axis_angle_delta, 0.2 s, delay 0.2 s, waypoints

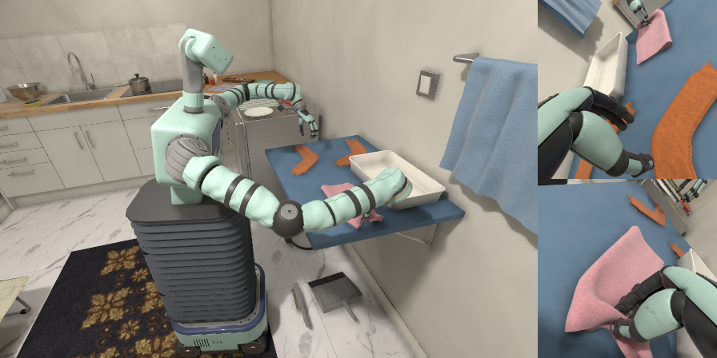R 587 -205 865, 0 0 -100, -14 99 0, 3, tips 11 29 105, 18 45 106, 4 45 105. L 475 258 963, 2 -2 -100, -66 75 -3, 42, tips 13 -12 105, 18 -67 105, 3 -67 105. Base. Camera 312 -878 1436, -2 85 -52, 100 -2 -7

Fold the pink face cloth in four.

right position: 0.0 -0.1 -0.2; rotation: -0.94 0.33 -0.03 0.2; gripper: 0.0; thumb: 0.5 2.9 -1.3; index: -0.2 -1.9 -0.9; middle: 0.0 -0.8 -0.4
left position: 0.0 0.0 0.0; gripper: 4.3; thumb: 0.0 0.1 0.0; index: 0.0 -0.1 0.0; middle: 0.0 0.0 0.0
base: 0.0 0.0 0.0
